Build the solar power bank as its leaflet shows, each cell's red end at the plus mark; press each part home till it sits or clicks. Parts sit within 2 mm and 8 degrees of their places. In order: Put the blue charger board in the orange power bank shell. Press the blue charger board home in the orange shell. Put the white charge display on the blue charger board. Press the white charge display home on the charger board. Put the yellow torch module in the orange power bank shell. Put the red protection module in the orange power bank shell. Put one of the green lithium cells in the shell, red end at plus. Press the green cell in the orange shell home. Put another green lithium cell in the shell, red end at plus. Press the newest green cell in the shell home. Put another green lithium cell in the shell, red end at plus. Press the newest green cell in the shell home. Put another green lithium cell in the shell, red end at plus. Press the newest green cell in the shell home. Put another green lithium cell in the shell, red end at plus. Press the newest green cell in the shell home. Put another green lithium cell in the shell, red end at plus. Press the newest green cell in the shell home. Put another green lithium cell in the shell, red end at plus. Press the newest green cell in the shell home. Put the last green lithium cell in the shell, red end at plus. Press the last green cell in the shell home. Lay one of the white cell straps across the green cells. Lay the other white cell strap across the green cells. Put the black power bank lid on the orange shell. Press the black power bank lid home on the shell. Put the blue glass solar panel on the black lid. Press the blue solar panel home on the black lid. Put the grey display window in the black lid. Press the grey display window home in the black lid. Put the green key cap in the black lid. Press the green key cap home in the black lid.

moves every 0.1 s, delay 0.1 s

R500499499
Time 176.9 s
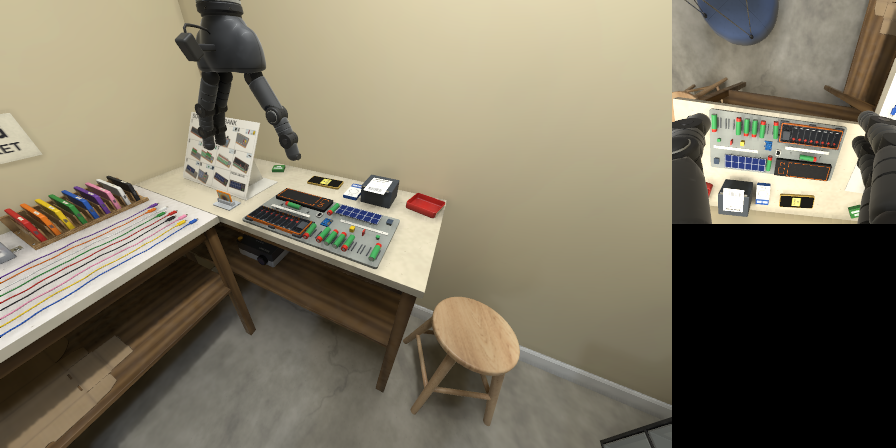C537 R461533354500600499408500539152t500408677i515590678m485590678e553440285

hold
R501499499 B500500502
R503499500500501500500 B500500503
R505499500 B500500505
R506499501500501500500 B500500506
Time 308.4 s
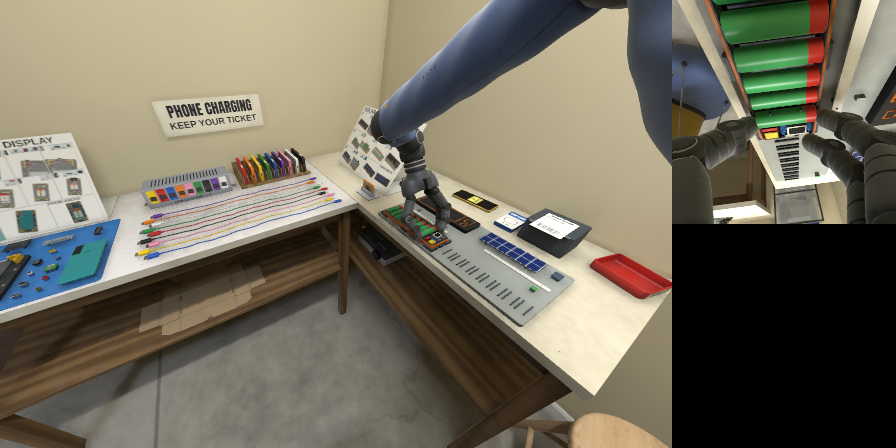C537 R572606381528586458592487536055t500460677i515543679m485532677e568475318

Rt500498500i500502500m500502500
Rt500497500i500503500m500503500
Rt500496500i500504500m500505500
Rt500494500i500506500m500511501
Rt500496500i500502500
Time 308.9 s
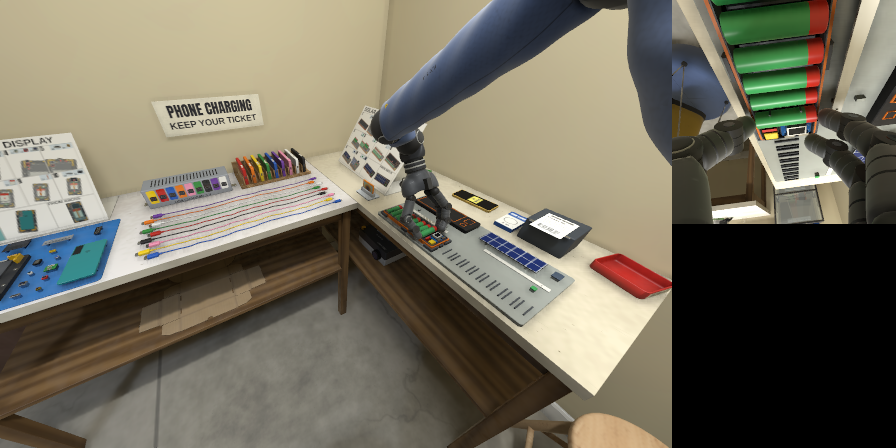C537 R572606381528586458592487536064t500456677i515547679m485537678e568475318

Ri500498499m500508500
hold
R499498499
R499492499m500501500
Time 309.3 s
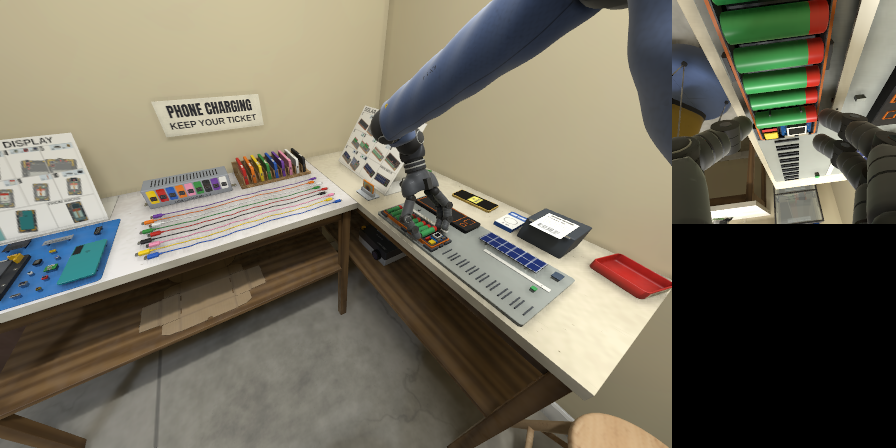C537 R572606381528586458592487536069t500454677i515546678m485544678e568475318

R498486500t500505499i500496500m500496500
R498483500t500512499i500488500m500488500
R499485499t500512500
R500489499500501500500t500512500i500488500m500488500
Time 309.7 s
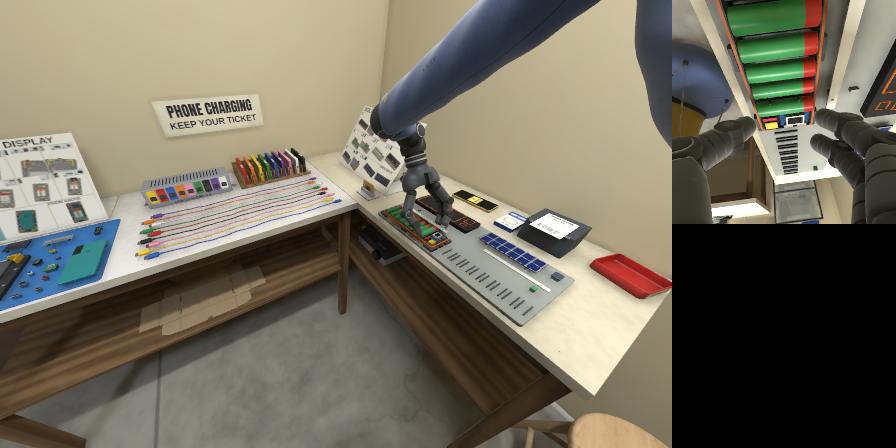C537 R572600381528586458592487536051t500463676i515537678m485536678e566472316

R500494500500502500500t500511500i500488500m500489500
R500498500500503500500t500502500i500498500m500498500
R500499500500503499500t500505499i500496499m500496499
R500498499500503499500t500500501i500499500m500499500
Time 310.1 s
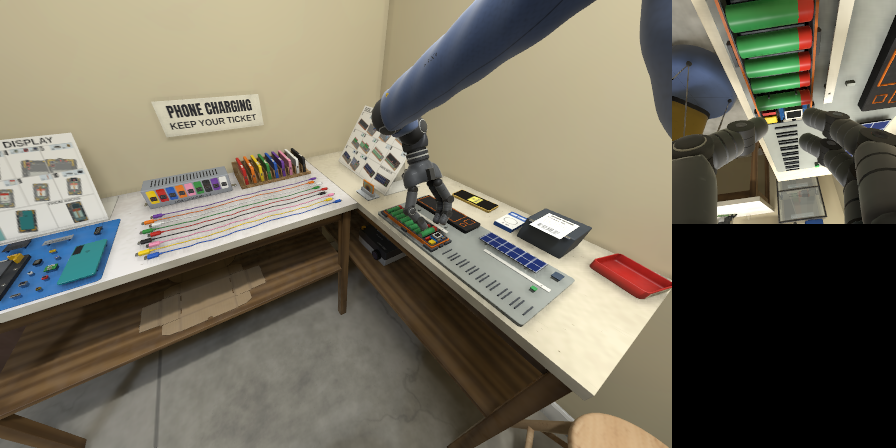C537 R572599381527586458594487533036t500471676i515530678m485529678e566472316

R499498499500503500500t500505499i500496499m500496499
R500499500500503500500t500502501i500498501m500498501
R500500500500502500500t500503499i500499500m500499500
R500501500500502500500t500506498i500496499m500496499
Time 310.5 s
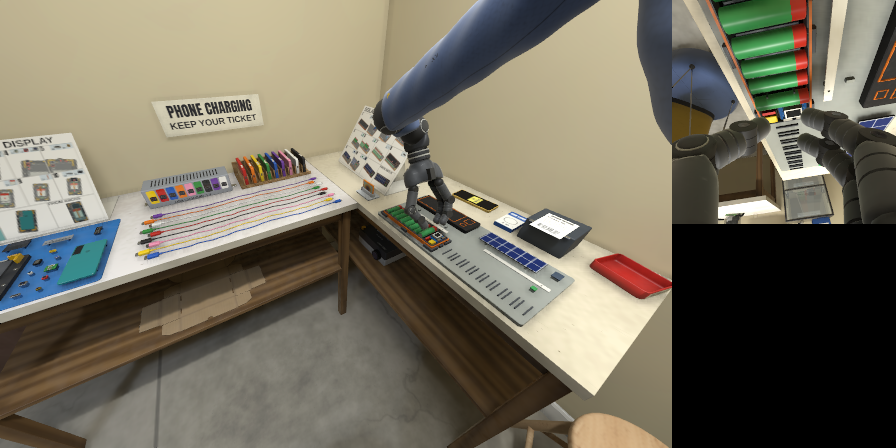C537 R572599381525586456595487529030t500474676i515527678m485526678e566472317

R500501500500502500500t500499500i500498500m500499500
R499502500500502500500t500498501
R499503499
R499504499
